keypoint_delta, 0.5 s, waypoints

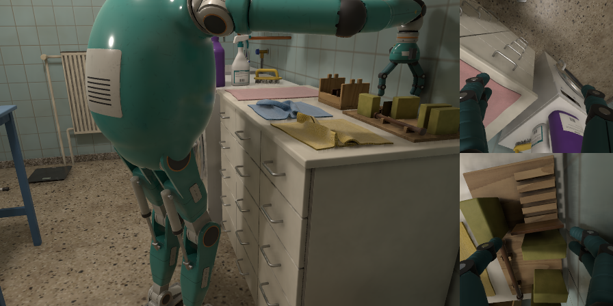R 535 180 1078, 0 100 0, 99 0 11, 97, tips 0 -58 145, 12 55 147, -12 56 147. L -171 103 1601, 9 99 11, -77 0 64, 126, tips 0 75 145, 12 -74 147, -12 -74 147. Base. Camera 1133, 0 34 94, 100 1 0

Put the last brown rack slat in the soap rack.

R490497506510501481493500519t500501500i500500500m500500500 L500499500501500500501501500 B500500500
